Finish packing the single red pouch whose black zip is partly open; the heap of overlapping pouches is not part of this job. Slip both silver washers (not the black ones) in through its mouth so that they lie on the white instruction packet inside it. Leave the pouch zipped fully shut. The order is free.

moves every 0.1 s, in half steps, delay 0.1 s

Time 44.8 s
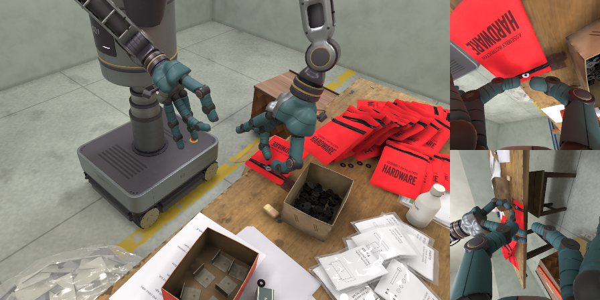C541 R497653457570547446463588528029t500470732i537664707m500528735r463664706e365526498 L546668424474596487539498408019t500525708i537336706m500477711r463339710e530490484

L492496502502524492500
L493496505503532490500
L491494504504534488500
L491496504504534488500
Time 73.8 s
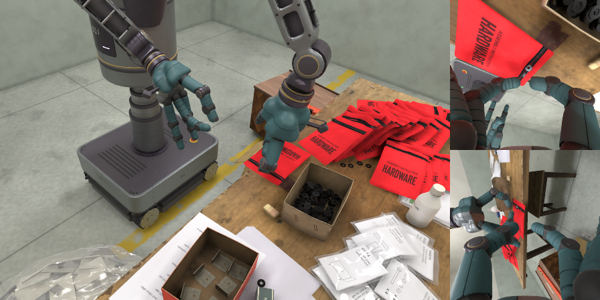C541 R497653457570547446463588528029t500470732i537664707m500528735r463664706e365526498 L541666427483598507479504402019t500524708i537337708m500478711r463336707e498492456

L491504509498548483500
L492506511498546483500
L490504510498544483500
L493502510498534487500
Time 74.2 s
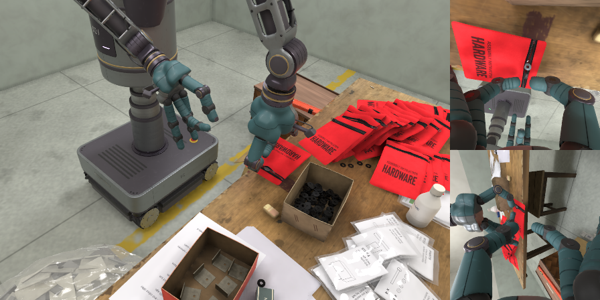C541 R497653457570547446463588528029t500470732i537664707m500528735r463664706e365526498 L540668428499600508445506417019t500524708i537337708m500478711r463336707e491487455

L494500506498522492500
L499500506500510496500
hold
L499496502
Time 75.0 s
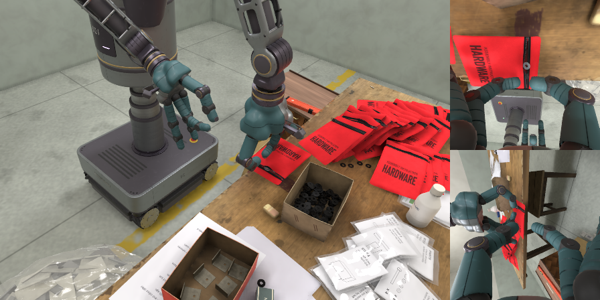C541 R497653457570547446463588528029t500470732i537664707m500528735r463664706e365526498 L539669429505600507434509425019t500525708i537337708m500478711r463336707e488485454

L493514501
L495516502497502501500
L496510503
L498506504499500502500
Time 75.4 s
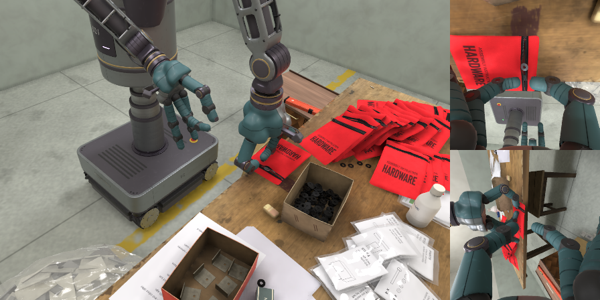C541 R497653457570547446463588528029t500470731i537664707m500528735r463664706e365526498 L538672428505600506433507426019t500525708i537337708m500478711r463336707e489487454

L499504502
hold
hold
hold
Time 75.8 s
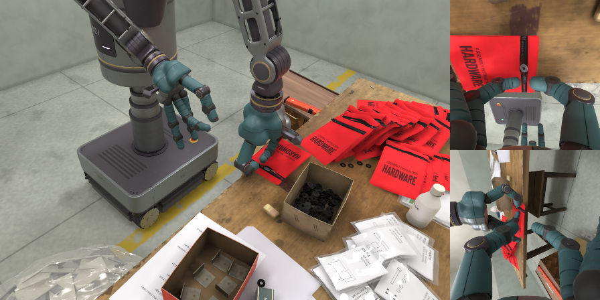C541 R497653457570547446463588528029t500470732i537664707m500528735r463664706e365526498 L538674428504600506433507426019t500525708i537337708m500478711r463336707e490488454

hold
Lt500496500m500505500
Lt500495500
Lm500505500
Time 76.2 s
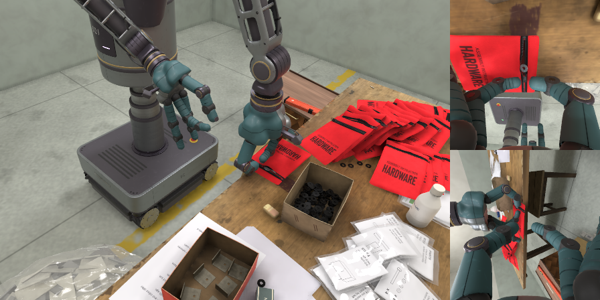C541 R497653457570547446463588528029t500470731i537664707m500528735r463664706e365526498 L538674428504600505433507426015t500523708i537337708m500480711r463336707e490488454

Lt500496500m500505500
Lt500496500m500505500
Lt500496500m500505500
Lt500496500m500505500
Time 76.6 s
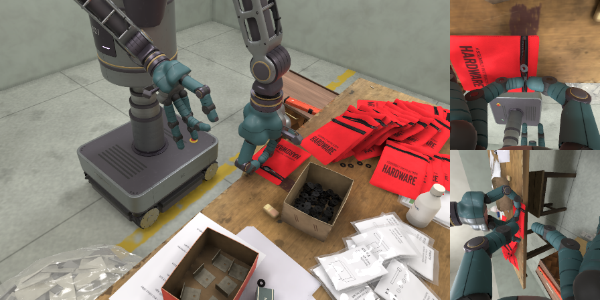C541 R497653457570547446463588528029t500470732i537664707m500528735r463664706e365526498 L538674428504600505433507426004t500518708i537337708m500486711r463336707e490488454

Lt500495499m500505500
Lt500499499m500502499
Lt500497498i500502502m500505497r500504504
Lt500496497i500509507m500507496r500509507
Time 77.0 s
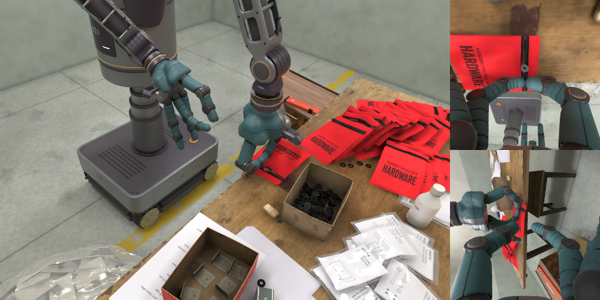C541 R497653457570547446463588528029t500470731i537664707m500528735r463664706e365526498 L538674428504600505433507426000t500516709i537337708m500488712r463336707e490488454

Li500513511r500510508
Lr500510508
Li500510508r500510507
Li500509506r500511507
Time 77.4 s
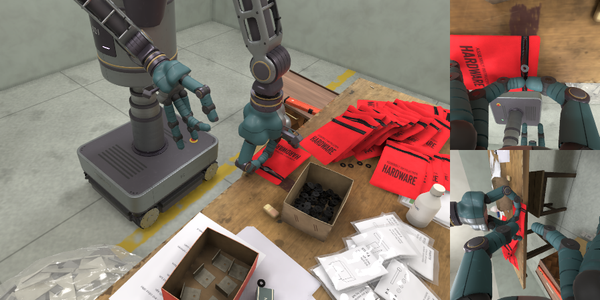C541 R497653457570547446463588528029t500470732i537664707m500528735r463664706e365526498 L538674428504600505433507426000t500516709i537349718m500488711r463348716e490488454

Li500507505r500511507
Li500504503r500511506
Li500505503r500511506
L498494504i500502501r500510506
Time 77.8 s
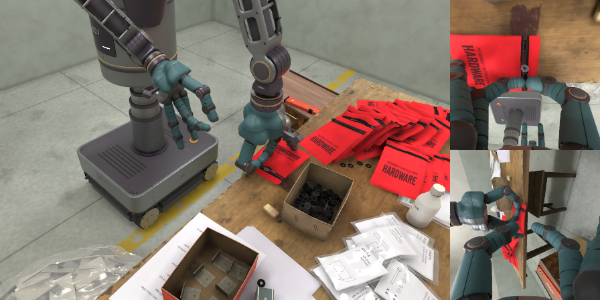C541 R497653457570547446463588528029t500470732i537664707m500528735r463664706e365526498 L538673428504600506433507426000t500516709i537356723m500488711r463362725e490488454

L498488504497500501500
L501482503496500503500i500505503r500508504
L503478504i500506503r500507504
L502476505498500504500
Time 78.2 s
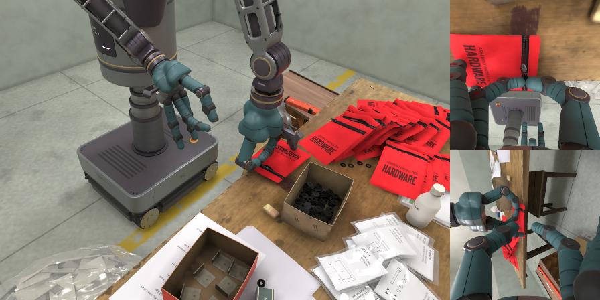C541 R497653457570547446463588528029t500470732i537664707m500528735r463664706e365526498 L538671428504600504433506426000t500516709i537360725m500488711r463372730e490486455

L500476504498500504500i500505503
L503478504i500506503
L501488503499500502500
hold
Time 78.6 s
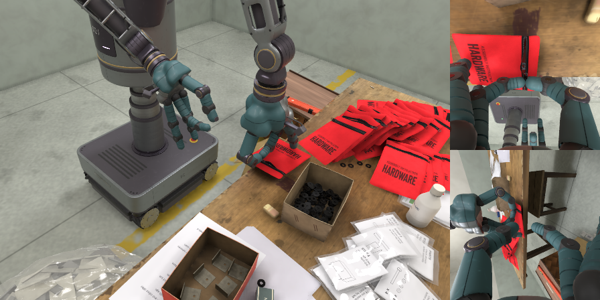C541 R497653457570547446463588528029t500470732i537664707m500528735r463664706e365526498 L538667429502600503433504426000t500516709i537368729m500488711r463375732e492482458

Li500504501
hold
L500494504i500504502
L502488505497500501500
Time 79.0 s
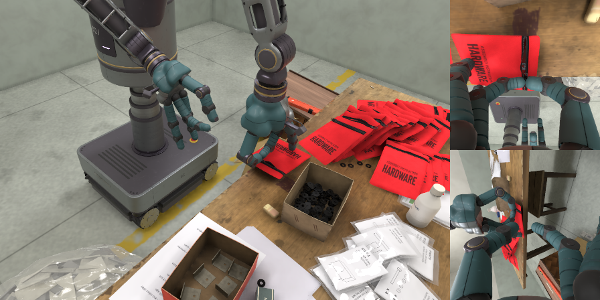C541 R497653457570547446463588528029t500470731i537664707m500528735r463664706e365526498 L538667429502600503433504426000t500516709i537373731m500488711r463375733e492482458

L503480506496500503500
L503476506496500503500
L503478506496500503500
L502486505
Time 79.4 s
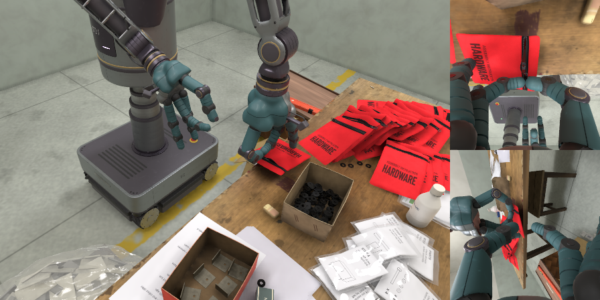C541 R497653457570547446463588528029t500470731i537664707m500528735r463664706e365526498 L539664429501600501433501426000t500516709i537375732m500488711r463375733e494479461

L503492504499500502500
hold
hold
L498496504
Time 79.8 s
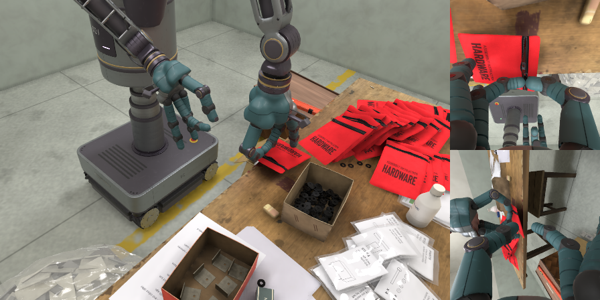C541 R497653457570547446463588528029t500470732i537664707m500528735r463664706e365526498 L539663430500600500433500426000t500516709i537375732m500488711r463375733e496478462

hold
hold
L500496504
hold
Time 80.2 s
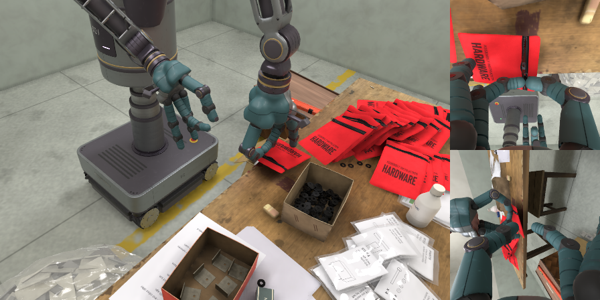C541 R497653457570547446463588528029t500470732i537664707m500528735r463664706e365526498 L539663430500600500433500426000t500516709i537375732m500488711r463375733e495478462

hold
hold
L502492505495500504500
L503484506492500507500
L506480510491500509500
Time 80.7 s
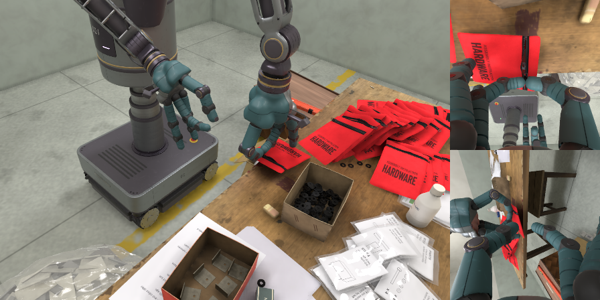C541 R497653457570547446463588528029t500470731i537664707m500528735r463664706e365526498 L539663430499600499433499426000t500516709i537375732m500488711r463375733e497477464

L504478509490500510500
L504480509490500510500e553494542
L505482507491500509500
L504488505
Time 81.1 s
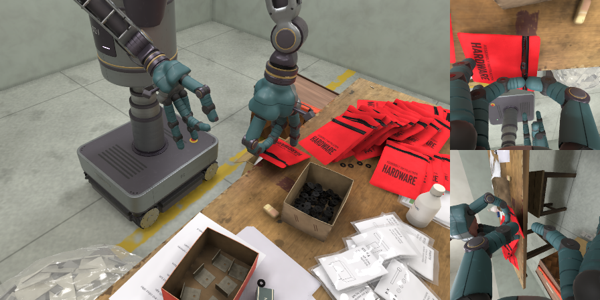C541 R497653457570547446463588528029t500470732i537664707m500528735r463664706e365526498 L540659431493599493433490426000t500516709i537375732m500488711r463375733e506474472

hold
hold
hold
hold
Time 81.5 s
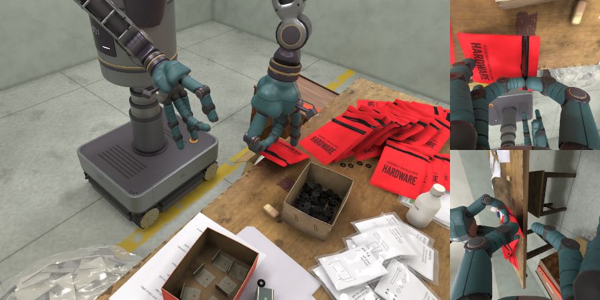C541 R497653457570547446463588528029t500470732i537664707m500528735r463664706e365526498 L540658431491599490434487426000t500516709i537375732m500488711r463375733e509473474

hold
hold
L502496501
hold
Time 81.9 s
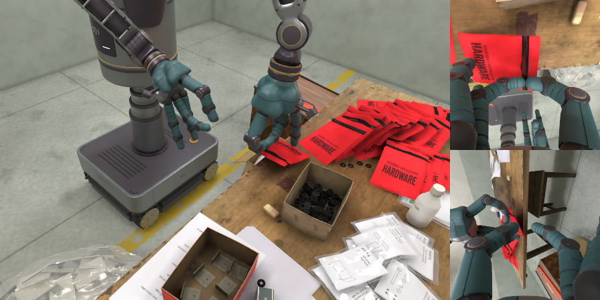C541 R497653457570547446463588528029t500470732i537664707m500528735r463664706e365526498 L540658431490599490434486426000t500516709i537375732m500488711r463375733e509473475

hold
L498496504
hold
hold
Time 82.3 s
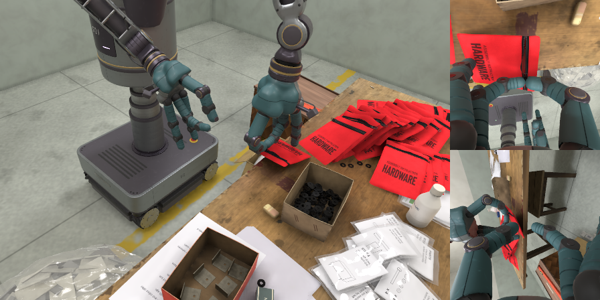C541 R497653457570547446463588528029t500470732i537664707m500528735r463664706e365526498 L540658431490599490434486426000t500516709i537375732m500488711r463375733e509473474

L498506499502502496500
L493518496507508490500
L490530493514512487500
L490532490516514483500
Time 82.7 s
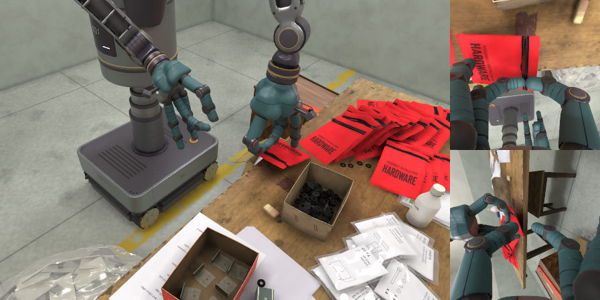C541 R497653457570547446463588528029t500470732i537664707m500528735r463664706e365526498 L540661431493599493431490428000t500516709i537375732m500488711r463375733e506475471

L490532493517516482500
L491528495514516482500
L495522497511514483500
L496518498508510484500
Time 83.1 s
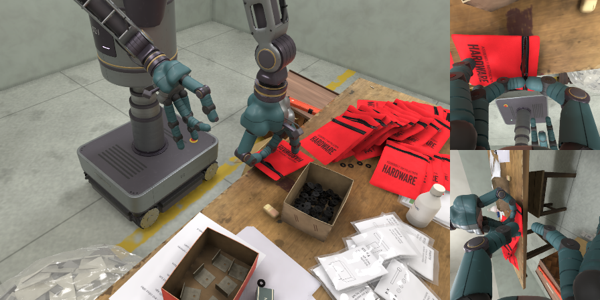C541 R497653457570547446463588528029t500470732i537664707m500528735r463664706e365526498 L538669429503600504424505436000t500516709i537375732m500488711r463375733e493483458

L496514498507506488500
L497510501507502490500
L499504502
L499500502502500496500
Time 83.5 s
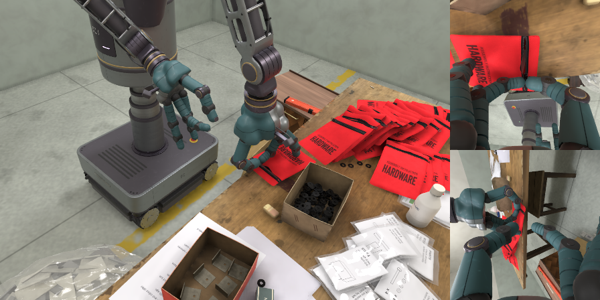C541 R497653457570547446463588528029t500470732i537664707m500528735r463664706e365526498 L538673429512599510421516440000t500516709i537375732m500488711r463375733e482488451

hold
hold
L499496502i500501500
Lt500498498i500496498m500505497r500495497
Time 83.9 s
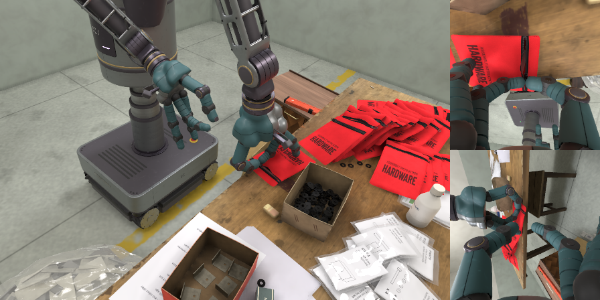C541 R497653457570547446463588528029t500470732i537664707m500528735r463664706e365526498 L538673429514598511422517440000t500516709i537375732m500488711r463375733e480489449

Lt500505499i500480489m500496498r500480489
Lt500512501i500473484m500487499r500469481
Lt500513500i500475484m500485500r500473482
Li500480485r500480485
